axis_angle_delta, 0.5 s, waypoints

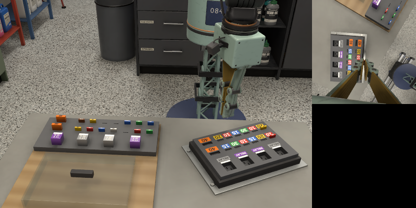R 904 -46 109, 0 -1 -100, -94 -35 1, 4. Base. Camera 1729 -198 659, -84 -5 -55, -6 100 0

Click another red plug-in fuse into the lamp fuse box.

position: 0.6 8.5 -2.4; rotation: 0.20 -0.10 0.97 4.1; gripper: 0.0
